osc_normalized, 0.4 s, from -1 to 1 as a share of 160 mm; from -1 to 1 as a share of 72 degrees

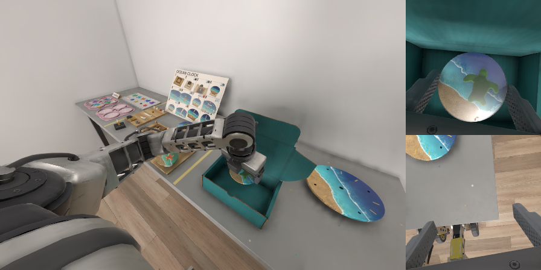R 343 -300 267, 17 0 -98, 0 -100 0, 104. L 425 95 98, 37 -9 -93, -23 -97 0, 88. Base. Camera 113 48 451, 67 44 -59, 55 -83 0

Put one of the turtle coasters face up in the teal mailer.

[0.000, 0.000, 0.000, 0.000, 0.000, 0.000, -0.89, -0.006, 0.007, -0.319, 0.000, 0.000, 0.000, -0.27, 0.000, 0.000, 0.000]
